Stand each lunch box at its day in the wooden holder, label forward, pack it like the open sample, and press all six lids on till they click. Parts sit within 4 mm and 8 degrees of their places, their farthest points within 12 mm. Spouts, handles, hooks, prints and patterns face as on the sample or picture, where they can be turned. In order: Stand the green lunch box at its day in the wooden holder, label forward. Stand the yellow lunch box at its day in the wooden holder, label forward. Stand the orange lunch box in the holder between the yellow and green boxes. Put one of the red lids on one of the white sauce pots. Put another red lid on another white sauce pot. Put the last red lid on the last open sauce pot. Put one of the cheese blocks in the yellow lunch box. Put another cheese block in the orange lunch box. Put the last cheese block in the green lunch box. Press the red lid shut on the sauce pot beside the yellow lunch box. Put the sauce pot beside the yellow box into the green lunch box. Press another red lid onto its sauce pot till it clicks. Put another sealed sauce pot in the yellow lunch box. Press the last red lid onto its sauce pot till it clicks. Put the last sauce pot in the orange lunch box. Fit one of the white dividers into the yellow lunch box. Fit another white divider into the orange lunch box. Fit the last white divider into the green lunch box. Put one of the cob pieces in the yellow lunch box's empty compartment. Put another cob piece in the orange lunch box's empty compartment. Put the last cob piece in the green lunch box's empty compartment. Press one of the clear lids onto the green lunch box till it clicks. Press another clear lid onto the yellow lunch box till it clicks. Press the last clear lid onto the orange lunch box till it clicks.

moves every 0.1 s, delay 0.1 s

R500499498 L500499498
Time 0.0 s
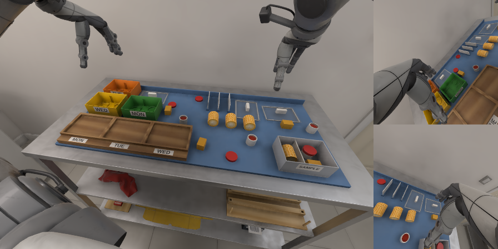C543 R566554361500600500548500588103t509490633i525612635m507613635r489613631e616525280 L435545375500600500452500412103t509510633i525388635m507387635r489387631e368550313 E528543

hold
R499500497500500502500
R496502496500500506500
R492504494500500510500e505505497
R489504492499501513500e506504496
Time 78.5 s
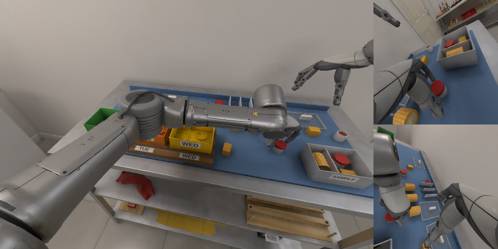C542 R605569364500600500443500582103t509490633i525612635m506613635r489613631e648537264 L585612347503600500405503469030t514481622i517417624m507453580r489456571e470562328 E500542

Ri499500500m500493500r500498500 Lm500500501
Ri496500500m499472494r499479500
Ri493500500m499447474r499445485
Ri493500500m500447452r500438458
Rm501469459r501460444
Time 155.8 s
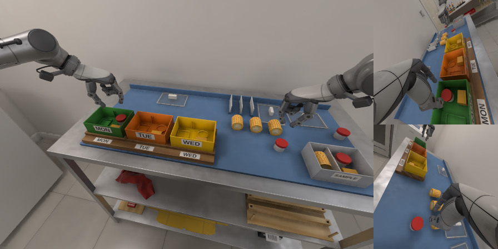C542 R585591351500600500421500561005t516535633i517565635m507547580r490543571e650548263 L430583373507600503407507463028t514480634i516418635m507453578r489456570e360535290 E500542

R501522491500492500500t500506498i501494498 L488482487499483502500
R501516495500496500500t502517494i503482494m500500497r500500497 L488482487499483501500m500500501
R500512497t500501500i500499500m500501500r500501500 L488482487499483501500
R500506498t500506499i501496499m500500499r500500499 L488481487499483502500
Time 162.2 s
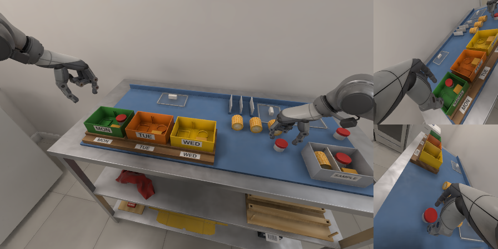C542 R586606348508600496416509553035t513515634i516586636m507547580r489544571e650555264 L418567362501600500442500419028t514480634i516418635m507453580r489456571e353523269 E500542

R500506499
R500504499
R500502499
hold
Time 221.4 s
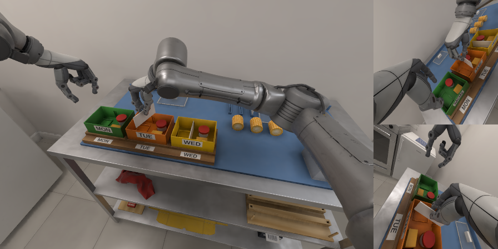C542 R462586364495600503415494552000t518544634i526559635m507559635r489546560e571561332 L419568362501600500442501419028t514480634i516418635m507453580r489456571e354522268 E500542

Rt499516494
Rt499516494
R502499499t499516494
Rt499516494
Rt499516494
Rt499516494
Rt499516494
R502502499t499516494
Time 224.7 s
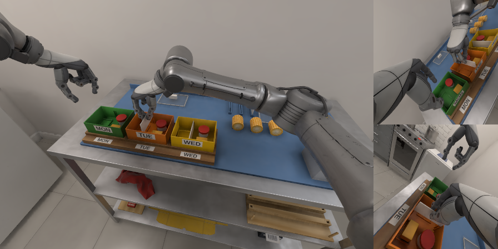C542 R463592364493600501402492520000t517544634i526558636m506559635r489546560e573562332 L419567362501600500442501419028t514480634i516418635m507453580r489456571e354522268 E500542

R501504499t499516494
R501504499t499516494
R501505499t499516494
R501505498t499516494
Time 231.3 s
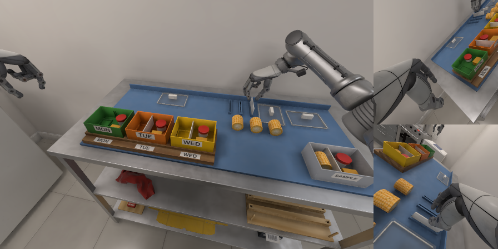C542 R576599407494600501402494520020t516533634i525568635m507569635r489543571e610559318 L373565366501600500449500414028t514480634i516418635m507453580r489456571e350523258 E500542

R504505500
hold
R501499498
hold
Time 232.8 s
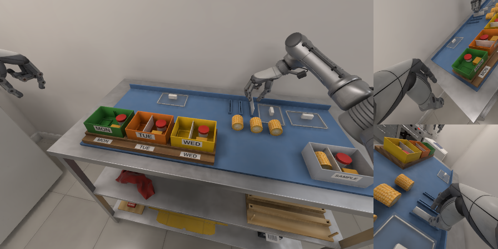C542 R578601407495600501402495520020t516533634i525568635m507569635r489543571e609559319 L373565366501600500449500414028t514480634i516418635m507453580r489456571e351523258 E500542

R501512498
R501510499
R501507499
R500505498
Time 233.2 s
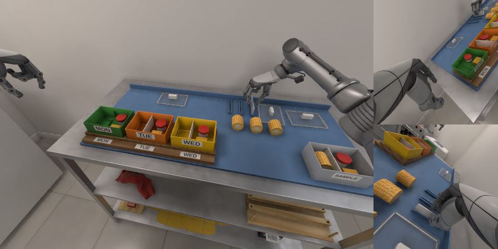C542 R578606407495600501402495520020t516533634i525568635m507569635r489543571e609560318 L373565366501600500449500414028t514480634i516418635m507453580r489456571e351522258 E500542

R500503498 L501499498
hold
hold
Rt500503500i500498500m500498500
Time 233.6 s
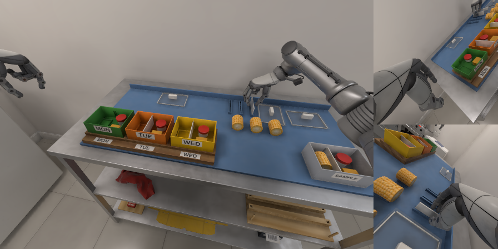C542 R578608407496600501402495520020t516533634i525568635m507569635r489543571e609561318 L374565366501600500449500414028t514480634i516418635m507453580r489456571e351522258 E500542

Rt501506500i500495500m500495500
Ri500495500m500495500
Rt501505500i500495500m500495500
Rt501505500i500495500m500495500
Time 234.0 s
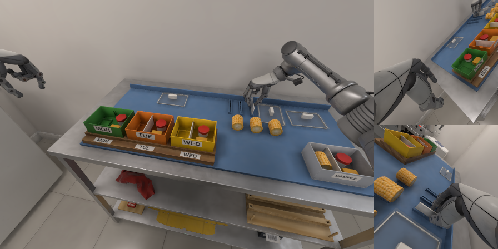C542 R578608407496600501402495520009t516538634i525564636m507564636r489543571e609561318 L373565366501600500449500414028t514480634i516418635m507453580r489456571e351522258 E500542

Ri500494500m500495500
Rt501505500i500494500m500494500
Rm500497500
Rt501507497i499497498m500498498r500500499
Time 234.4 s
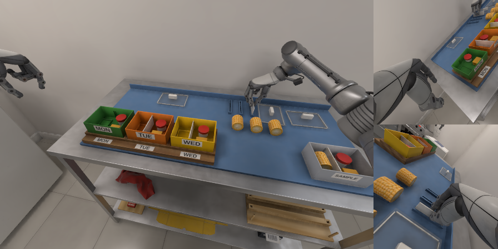C542 R577607407495600501402495520000t517542635i526558636m507558636r489543571e609561318 L373565366501600500449500414028t514480634i516418635m507453580r489456571e351522258 E500542

Rt501513494i498495497m500495496r500500497
Rt502518492i498493496m499493495
Rt501516494i498492497r500500497
Rt501515495m499493497r500500497
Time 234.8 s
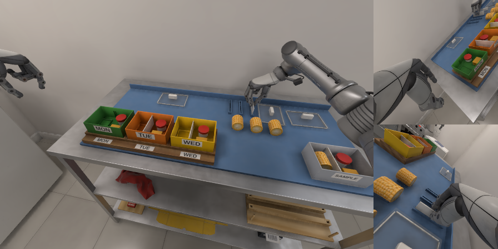C542 R578608407496600501402495520000t517544633i525558635m507558635r489543568e609561318 L373565366501600500449500414028t514480634i516418635m507453580r489456571e351522258 E500542

Rt501515495r500500497
Rt501515494r500500497
R501498498t501515494r500501497
R501491498t501515494r500501497
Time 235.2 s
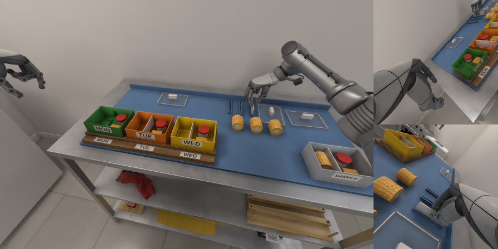C542 R578608407496600501402495520000t517544634i525558635m506558635r489543564e609561318 L373565366501600500449500414028t514480634i516418635m507453580r489456571e351522258 E500542

R499483498t501515495
R492474497t501515495r500501498
R483469495t501515495
R468474491500502500500t501515494r500501499
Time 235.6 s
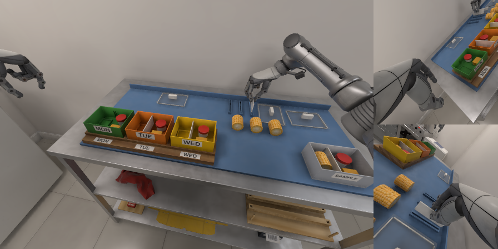C542 R575599407496600501402495520000t517544634i525558636m506558635r489545561e610559318 L373565366501600500449500414028t514480634i516418635m507453580r489456571e350522258 E500542

R455484488500504500500t500515494r500502499
R449491487500504501500t500515494e499502501
R448493487500504501500t500515494e495501504
R449493487500503501500t500515494m500494497e492501505
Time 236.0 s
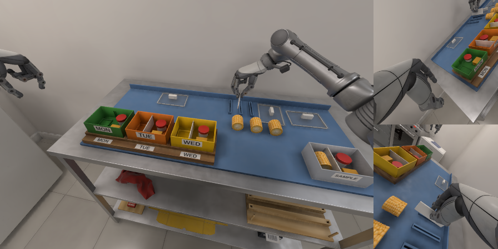C542 R556593403496600502403496525000t517544634i525558636m506558635r489547560e611558317 L373565366501600500449500414028t514480634i516418635m507453580r489456571e351523258 E500542

R448493487500503501500t500515494e488500508
R448493487500503501500t500515494
R449494487500503501500t500515494
R449493487500503501500t500515494
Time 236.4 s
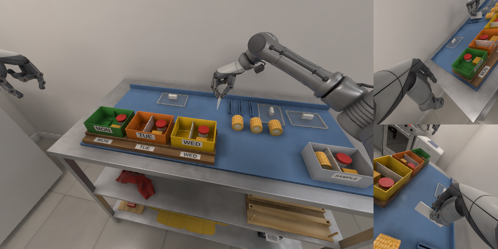C542 R533591397496600501405496530000t517544634i525558636m507558635r489547560e608558320 L373565366501600500449500414028t514480634i516418635m507453580r489456571e351523258 E500542

R449493487500504501500t500515494
R449493487501504501500t500515494
R449493487501503500500t500515494
R449493487500503500500t499515494
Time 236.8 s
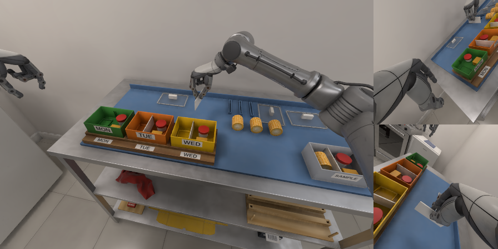C542 R510588392496600502407495535000t517544634i525558636m507558635r489547560e599558324 L374565366501600500449500414028t514480634i516418635m507453580r489456571e351523258 E500542

R448493487500503501500t499515494e469496512
R449493487500503501500t499515494e467493512
R450493487501503500500t499515494
R450493487501503500500t499515494
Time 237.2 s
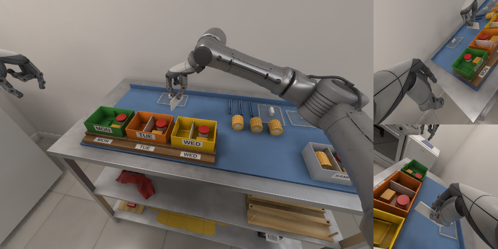C542 R487585387496600501408496539000t517544634i525558636m507558635r489547560e586555329 L374565366501600500449500414028t514480634i516418635m507453580r489456571e351522258 E500542

R449493487500504501500t499514494
R449493488500504501500t499514494
R449493487501503501500t499515494
R449493487501503501500t499515494
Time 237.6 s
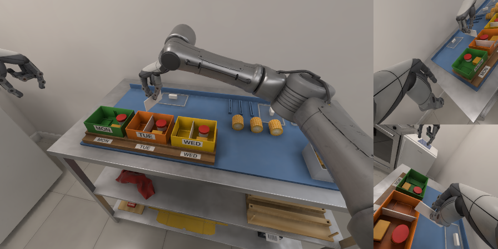C542 R465582383496600502410496544000t517544634i525558635m507558635r489547560e569553333 L374565366501600500449500414028t514480634i516418635m507453580r489456571e351522258 E500542

R449493487501503500500t499515494
R449493487501503500500t499515494
R450492487501503501500t499515494e452490496
R451493487501504501500t499514494e452490494
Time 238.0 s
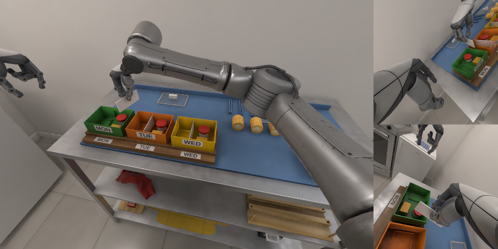C542 R442580377496600502412496548000t517544633i525558635m507558635r489547560e550550334 L374565366501600500449500414028t514480634i516418635m507453580r489456571e351522258 E500542

R455496488501504501500t499514495e455493491
R465506491t499514495
R476514494t498515495
R488516496500501501500t498515495
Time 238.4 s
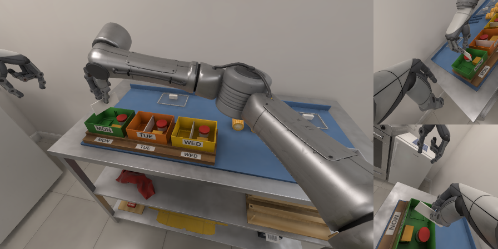C542 R424581374496600502415495552000t517544634i525558635m507558635r489547560e532547331 L374565366501600500449500414028t514480634i516418635m507453580r489456571e352522258 E500542

R497513498t498515494
R501507499t498515494
Rt498515494
Rt498514494i499491496
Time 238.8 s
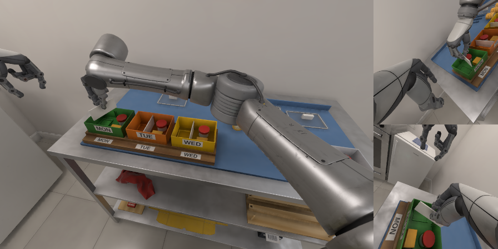C542 R421586373495600502415495553000t517544634i525558635m507558635r489547560e529551329 L374565366501600500449500414028t514480634i516418635m507453580r489456571e351522258 E500542

Rt498514494
Rt498515495i498492497
Rt498515494
Rt498515494
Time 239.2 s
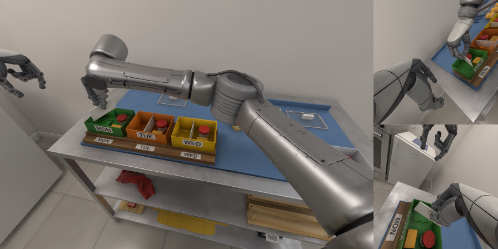C542 R421586373495600502415495553000t517543634i526558635m507558635r489547560e529551329 L374565366501600500449500414028t514480634i516418635m507453580r489456571e351522258 E500542

Rt498515495
Rt498514495
Rt498515495
Rt498515494
Rt498515494
R502499499t498515494
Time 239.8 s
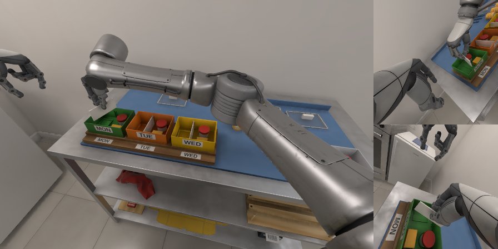C542 R421586373495600502415495553000t517544634i525558635m507558635r489547560e529551329 L374565366501600500449500414028t514480634i516418635m507453580r489456571e351522258 E500542

Rt498514494
Rt498514495
Rt498514495
R502499498501499500500t497514495m500495498
R503501498501498501500t497515495
R503505498501498502500t497515495
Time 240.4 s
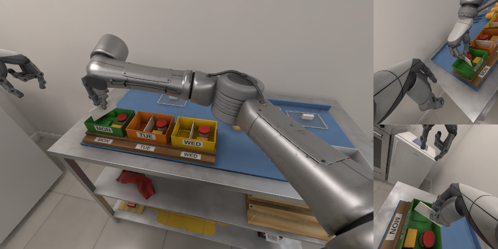C542 R422586373495600503415495552000t517543634i525558635m507558635r489547560e529551330 L374565366501600500449500414028t514480634i516418635m507453580r489456571e351522258 E500542

R504509498501498502500t497514494m499494497
R503508498500496501500t497514494
R502504499500494501500t497514494
R501500499500492500500t497514494
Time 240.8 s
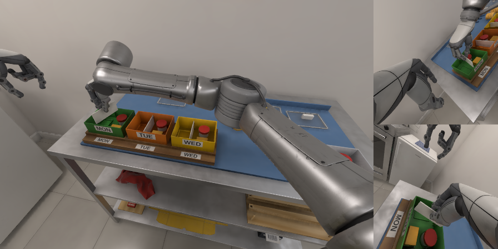C542 R422590373493600504413492548000t517544634i525558635m507558635r489547560e532554330 L374565366501600500449500414028t514480634i516418635m507453580r489456571e351522258 E500542

R501500499500489500500t497514495
R501500498500487500500t497514495
R501500499500487500500t497514495
R501499499500487500500t497515495
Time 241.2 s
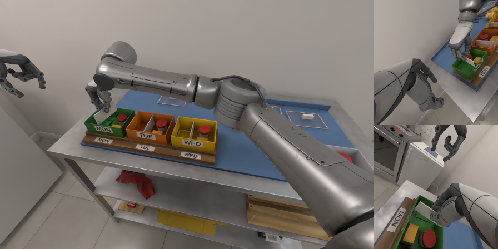C542 R422590373493600502406492534000t517543634i525558635m507558635r489547560e531554330 L374565366501600500449500414028t514480634i516418635m507453580r489456571e351522258 E500542

R501499499500489500500t497515495
R501499499500493500500t497515495
Rt497514494
R502499498t497514494
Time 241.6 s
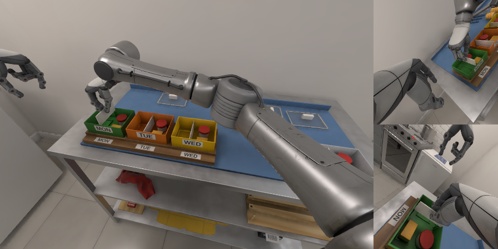C542 R422591373492600501402492519000t517544634i525558635m507558635r489547560e529554329 L374565366501600500449500414028t514480634i516418635m507453580r489456571e351522258 E500542

R502499498500500500500t497514494
Rt497514495
Rt497514495
Rt497514495
Rt496515495m500495498
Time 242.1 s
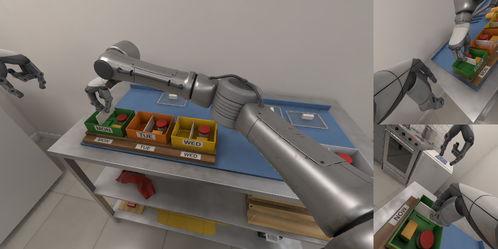C542 R422591373492600501402492518000t517543634i525558635m507558635r489547560e529554329 L374565366501600500449500414028t514480634i516418635m507453580r489456571e351522258 E500542

Rt496514495
R501499499t496514494
R501500499500500501500t496514494m499494497
R501502499t496514494
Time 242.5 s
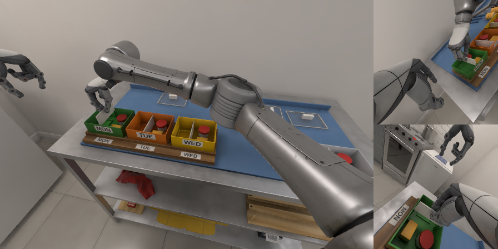C542 R422591373492600501402492518000t517544634i525558635m507558635r489547560e529554329 L374565366501600500449500414028t514480634i516418635m507453580r489456571e351522258 E500542

R501504499t496514495
R501504498t496514495
R501504498t496514495
R501504499t496514495
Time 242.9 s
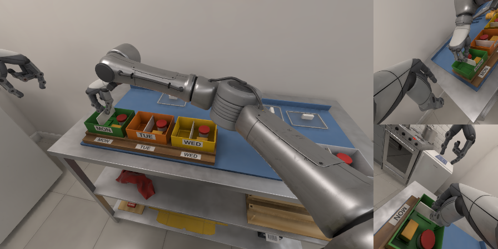C542 R422593373492600501402492518000t517543634i525558635m507558635r489547560e529555329 L374565366501600500449500414028t514480634i516418635m507453580r489456571e351522258 E500542

R501505499t496514495
R502505499t496514495
R502504499t496514495
R501504499t496514495
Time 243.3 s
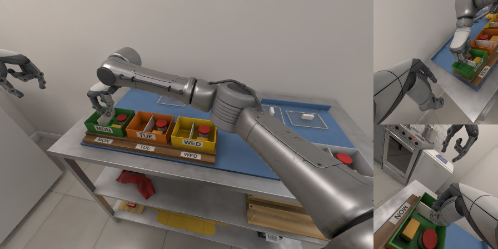C542 R422595373492600501402492518000t517543634i525558635m507558635r489547560e529557329 L374565366501600500449500414028t514480634i516418635m507453580r489456571e351522258 E500542

R501504498t496514495m500495498
R501504498t496514495
R502504499t496514495e498500499
R502505499t496514494
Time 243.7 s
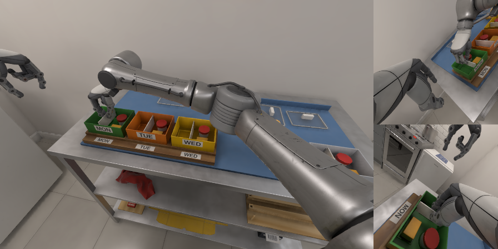C542 R422598373492600501402492518000t517543634i525558635m507558635r489547560e529558329 L374565366501600500449500414028t514480634i516418635m507453580r489456571e351522258 E500542

R501504499t496514494
R501504498t496514494
R501505498t496514495i499492497
R502505499t496514495
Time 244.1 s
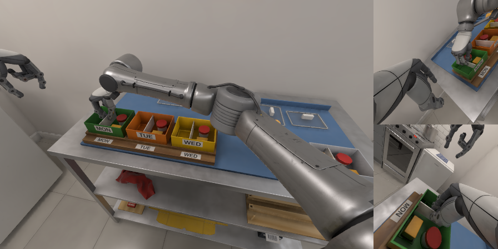C542 R422600373492600501402492518000t517543634i525558635m507558635r489547560e529559329 L374565366501600500449500414028t514480634i516418635m507453580r489456571e351522258 E500542

R502504499t496514495
R501503499t496514494i498493497
Rt496514494
Rt496514495
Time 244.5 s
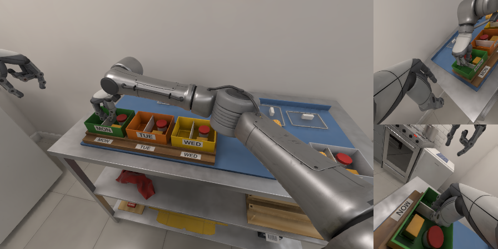C542 R422602373492600501402492518000t517543634i526558635m507558635r489547560e529560329 L374565366501600500449500414028t514480634i516418635m507453580r489456571e351522258 E500542

Rt496514495
Rt496514495
Rt496514495
Rt496514495
Rt496514495
Rt496514495
Rt498507498i499496499m499497499
Rt500500499i500499500m500499500
Rt500499500i500501500m500501500
hold
Rt500499500i500501500m500501500
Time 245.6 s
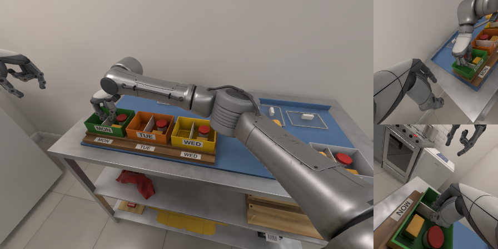C542 R422602373492600501402492518001t517541634i526559635m507559635r489547560e529560329 L374565366501600500449500414028t514480634i516418635m507453580r489456571e351522258 E500542

Ri500502500m500502500
Rt499496500i500505500m500505500
Rt499494500i500506500m500507500r500498505
Rt499496500m500505500
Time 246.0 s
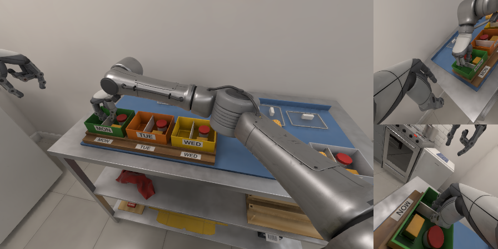C542 R422602373492600501402492518007t517539634i526562635m507563635r489547560e529560329 L374565366501600500449500414028t514480634i516418635m507453580r489456571e351522258 E500542

Rr500499506
Rt500499500r500499506
Rr500499505
Rr500499504
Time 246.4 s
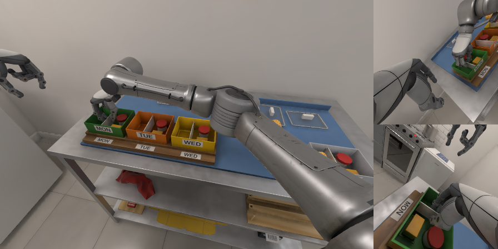C542 R422602373492600501402492518014t516536634i526566635m507566635r489544569e529560329 L374565366501600500449500414028t514480634i516418635m507453580r489456571e351522258 E500542

hold
hold
R502498498
R502492498
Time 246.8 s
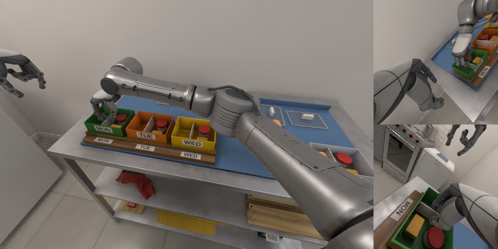C542 R422602373492600501402492518014t516535634i526566635m507566635r489544571e529560329 L374565366501600500449500414028t514480634i516418635m507453580r489456571e351522258 E500542

R501486499
R501478499
R501472498
R501473498
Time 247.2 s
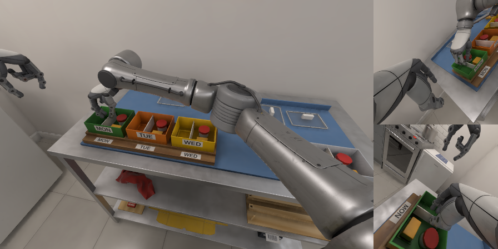C542 R422595373492600501402492518014t516535634i526566635m507566635r489544571e529558329 L374565366501600500449500414028t514480634i516418635m507453580r489456571e351522258 E500542

R501479498
R501488499
R502495499
hold
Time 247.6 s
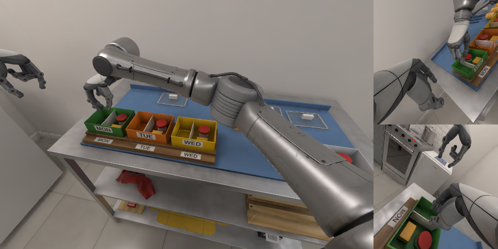C542 R422588373492600501402492518014t516535634i526566635m507566635r489544571e529553329 L374565366501600500449500414028t514480634i516418635m507453580r489456571e351522258 E500542

hold
Ri500501500
Rt499495502i500507502m499497497
Rt497482503i498522503m498485484
Rt495467501i495535501m499481466
Rt494463498i491536497m501488457
